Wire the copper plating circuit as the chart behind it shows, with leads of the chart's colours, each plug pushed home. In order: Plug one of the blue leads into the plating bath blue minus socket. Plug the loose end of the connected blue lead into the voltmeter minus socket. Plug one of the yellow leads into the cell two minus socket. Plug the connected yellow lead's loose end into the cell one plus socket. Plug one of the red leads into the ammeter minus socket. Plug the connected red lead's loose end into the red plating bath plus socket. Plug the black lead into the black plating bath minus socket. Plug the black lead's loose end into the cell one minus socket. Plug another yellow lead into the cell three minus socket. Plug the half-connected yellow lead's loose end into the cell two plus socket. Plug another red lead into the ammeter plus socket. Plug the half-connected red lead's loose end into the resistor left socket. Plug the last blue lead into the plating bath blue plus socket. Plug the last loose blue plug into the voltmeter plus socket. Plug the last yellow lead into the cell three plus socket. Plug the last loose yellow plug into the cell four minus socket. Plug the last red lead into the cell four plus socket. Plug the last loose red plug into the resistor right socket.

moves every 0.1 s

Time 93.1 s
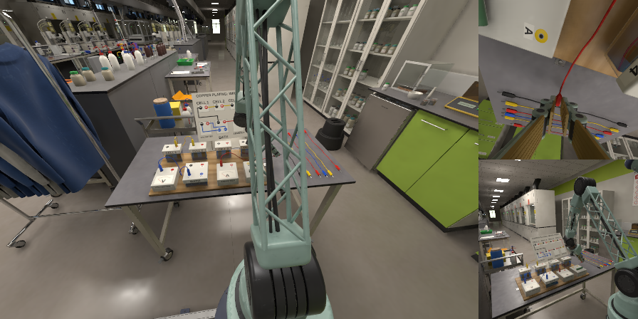C539 R552640441558579520467500594012e511470372

R476464477494503510500
R474467472492504512500
R472469468491505514500
R472469466490505516500
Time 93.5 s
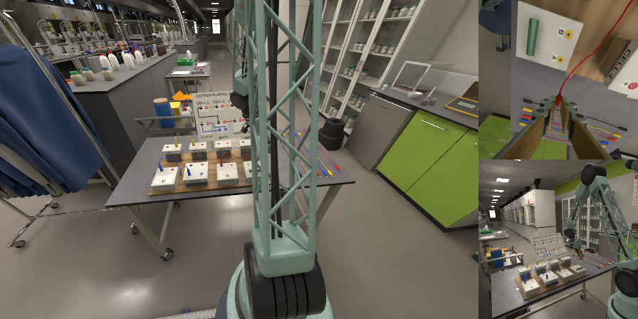C539 R541625429544589510472504596012e512458352

R470468465490506517500
R467466463490507518500
R464464460489507519500
R464462459489507520500
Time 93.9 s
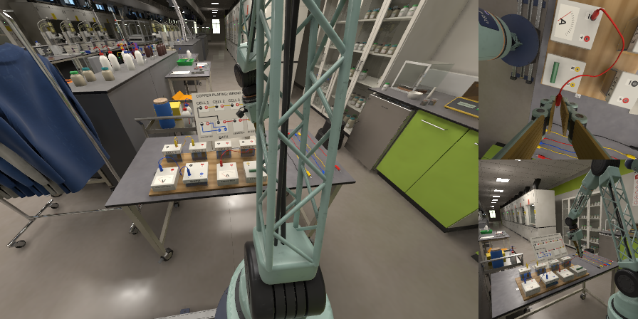C539 R527610413522597496478509597012e516449332

R462464461489507521500
R458469464490508521500
R452477469491508520500
R445485475493508520500
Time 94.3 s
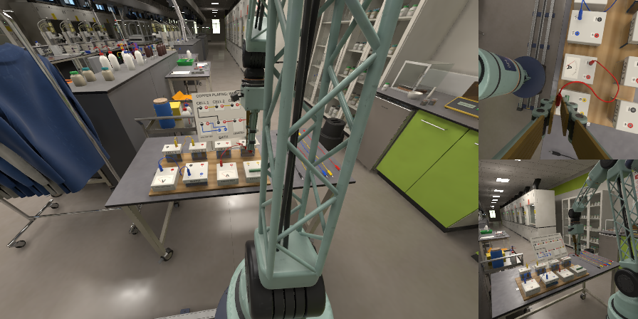C539 R509598398495599485485514598012e519445317

R440492481495507521500
R437497485496508521500
R436500487497508521500
R436502491498508522500
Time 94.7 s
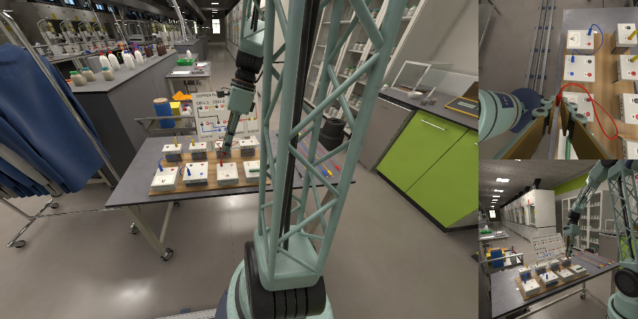C539 R482597392469593483492515598012e518444315

R441506497498508522500
R451513509500508522500
R460521521502508523500
R471528534505508522500
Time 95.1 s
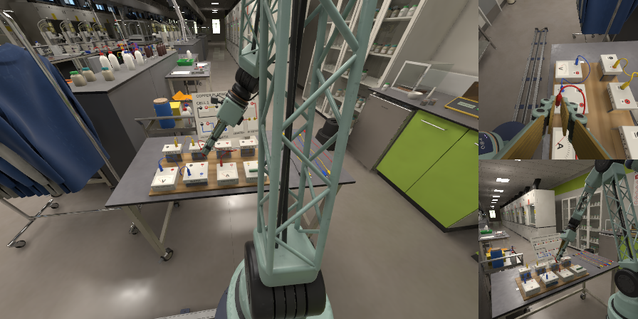C539 R462603397442580487497513599012e517447326

R480534541507507521500
R487537539509506517500
R491537531509505513500
R495532518508505507500
